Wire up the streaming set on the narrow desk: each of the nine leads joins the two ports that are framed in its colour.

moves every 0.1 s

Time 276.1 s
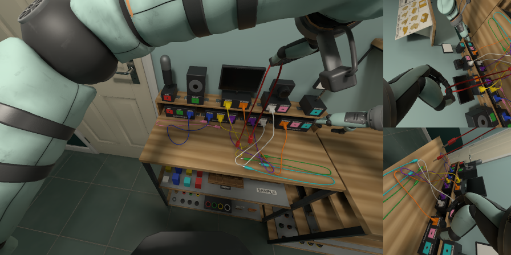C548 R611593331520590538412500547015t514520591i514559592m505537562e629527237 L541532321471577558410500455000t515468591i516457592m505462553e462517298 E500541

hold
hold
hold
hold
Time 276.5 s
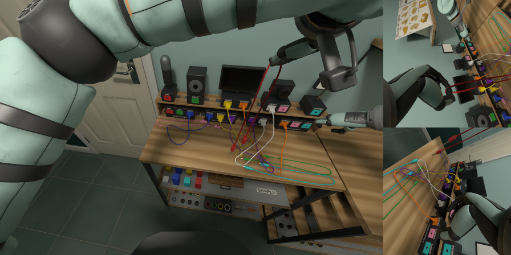C548 R611593331520590538412500547015t514520591i514559592m505537562e629527237 L540532321471577558410500455000t515468591i516457592m505462553e461517298 E500541

hold
hold
hold
hold
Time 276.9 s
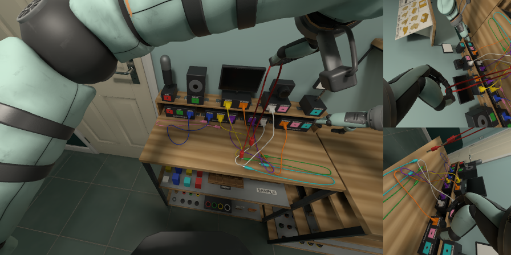C548 R611593331520590538412500547015t514520591i514559592m505537562e629527237 L540532321471577558410500455000t515468591i516457592m505462553e461517298 E500541

hold
hold
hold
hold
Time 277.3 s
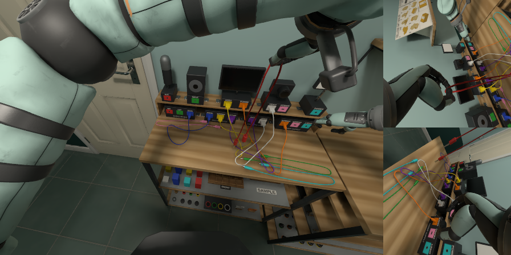C548 R611593331520590538412500547015t514520591i514559592m505537562e629527237 L540532321471577558410500455000t515468591i516457592m505462553e461517298 E500541

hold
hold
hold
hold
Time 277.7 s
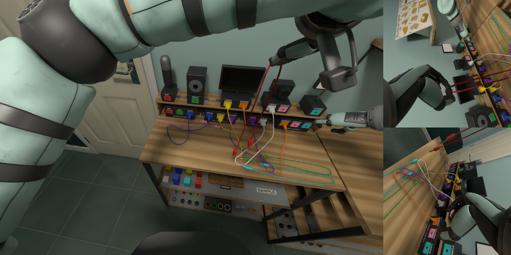C548 R611593331520590538412500547015t514520591i514559592m505537562e629527237 L540532321471577558410500455000t515468591i516457592m505462553e461517298 E500541

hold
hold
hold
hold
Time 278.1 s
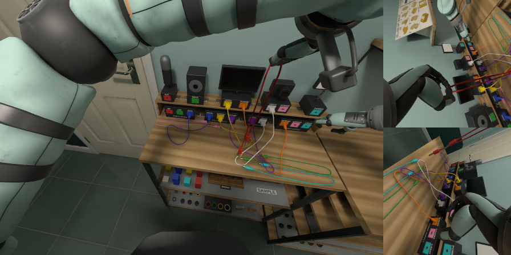C548 R611593331520590538412500547015t514520591i514559592m505537562e629527237 L540532321471577558410500455000t515468591i516457592m505462553e461517298 E500541

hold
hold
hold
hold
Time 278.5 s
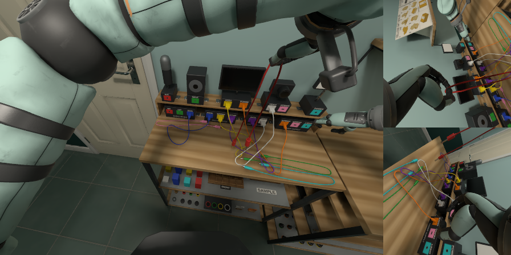C548 R611593331520590538412500547015t514520591i514559592m505537562e629527237 L540532321471577558410500455000t515468591i516457592m505462553e461517298 E500541

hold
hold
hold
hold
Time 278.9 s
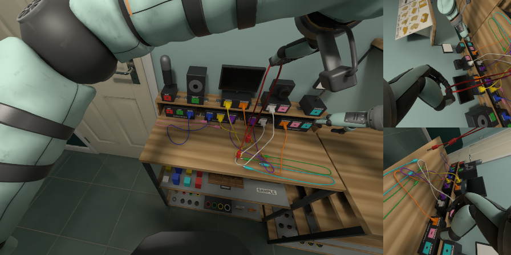C548 R611593331520590538412500547015t514520591i514559592m505537562e629527237 L540532321471577558410500455000t515468591i516457592m505462553e461517298 E500541

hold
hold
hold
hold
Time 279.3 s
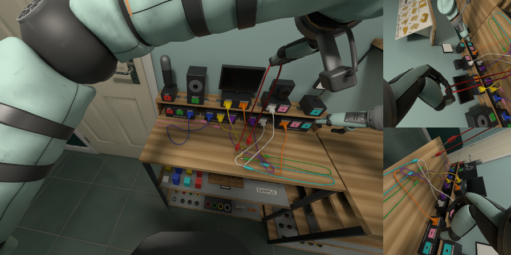C548 R611593331520590538412500547015t514520591i514559592m505537562e629527237 L540532321471577558410500455000t515468591i516457592m505462553e461517298 E500541

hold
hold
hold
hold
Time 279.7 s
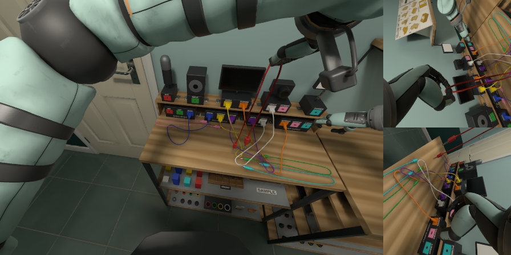C548 R611593331520590538412500547015t514520591i514559592m505537562e629527237 L540532321471577558410500455000t515468591i516457592m505462553e461517298 E500541

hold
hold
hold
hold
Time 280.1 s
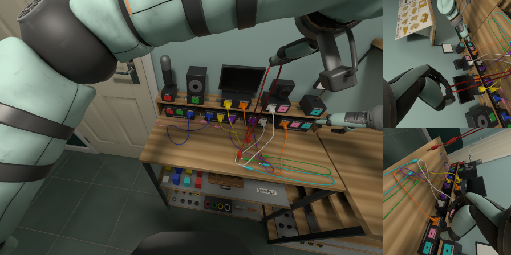C548 R611593331520590538412500547015t514520591i514559592m505537562e629527237 L540532321471577558410500455000t515468591i516457592m505462553e461517298 E500541

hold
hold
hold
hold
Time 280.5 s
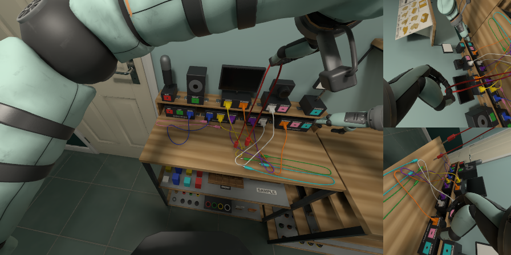C548 R611593331520590538412500547015t514520591i514559592m505537562e629527237 L540532321471577558410500455000t515468591i516457592m505462553e461517298 E500541

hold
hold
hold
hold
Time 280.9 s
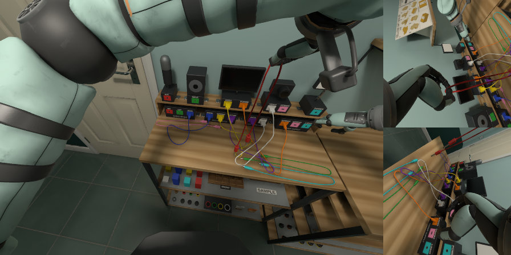C548 R611593331520590538412500547015t514520591i514559592m505537562e629527237 L540532321471577558410500455000t515468591i516457592m505462553e461517298 E500541

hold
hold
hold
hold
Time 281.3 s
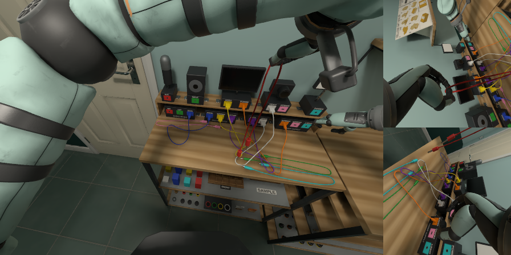C548 R611593331520590538412500547015t514520591i514559592m505537562e629527237 L540532321471577558410500455000t515468591i516457592m505462553e461517298 E500541

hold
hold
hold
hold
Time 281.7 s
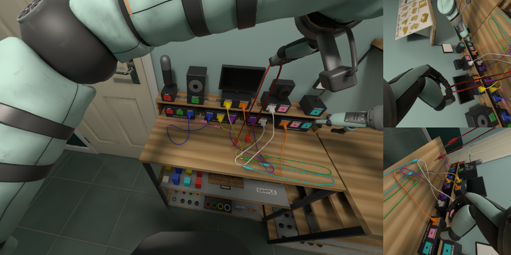C548 R611593331520590538412500547015t514520591i514559592m505537562e629527237 L540532321471577558410500455000t515468591i516457592m505462553e461517298 E500541

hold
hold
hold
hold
